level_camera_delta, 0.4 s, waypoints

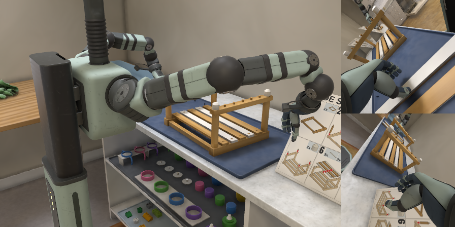R 351 459 955, -1 100 0, -11 0 99, 42, tips 13 12 105, 18 66 105, 3 66 105, -11 67 102. L -68 566 1656, -3 100 -4, -60 1 80, 42, tips 13 -12 105, 18 -66 105, 3 -67 105, -10 -67 102. Base. Camera 634, -1 38 93, 100 2 0

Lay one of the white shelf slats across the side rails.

R500500500500500500501t500500500i500500500m500500499r500500500 L497504498500502501500t500500500i500500500m500500500r500500500 B500500500
